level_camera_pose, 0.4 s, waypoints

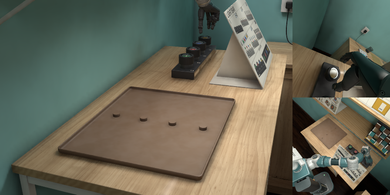R 258 371 1650, 0 100 0, 58 0 81, 81, tips 15 -1 124, 24 94 125, 6 94 125, -10 40 66, -22 40 59. Base. Camera 494, -1 39 92, 100 3 0
R564593663500600500558500581081t500500500i500500500m500500500r500500500l500500500 B500500500

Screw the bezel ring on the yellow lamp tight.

R563587651500600500537500593081
